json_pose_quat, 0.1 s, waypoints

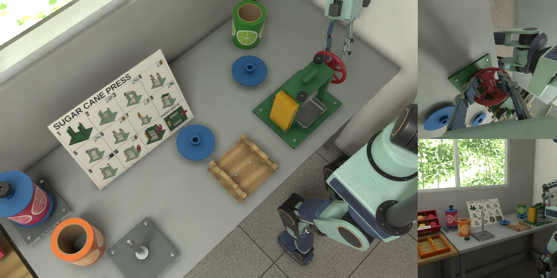R 382 -178 930, -49 43 -76, -85 -7 51, 58. Base. Camera 42 625 1982, 32 -25 -91, -63 -78 -1
{"arm": {"position": [0.382, -0.178, 0.930], "rotation": [0.032, 0.645, -0.679, -0.348], "gripper": 0.058}, "base": [0.000, 0.000, 0.000]}

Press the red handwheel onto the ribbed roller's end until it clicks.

{"arm": {"position": [0.391, -0.186, 0.944], "rotation": [0.030, 0.645, -0.680, -0.346]}}
